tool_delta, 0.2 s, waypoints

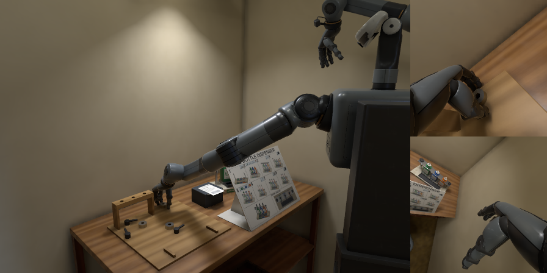R 541 -38 1250, 36 92 -18, -11 23 97, 96, tips 17 -13 122, 29 106 123, 6 107 125, -18 107 121. L -204 627 1268, 0 100 -1, 70 -1 -71, 50, tips 17 -13 123, 27 -80 125, 6 -80 125, -13 -40 67. Base. Camera 653, 0 23 97, 100 1 0

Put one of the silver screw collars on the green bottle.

R500501500499501501500t500500500i500500500m500500500r500500500 L499500497500500501487t500494500i500506500m500505500r500500500 B500500500
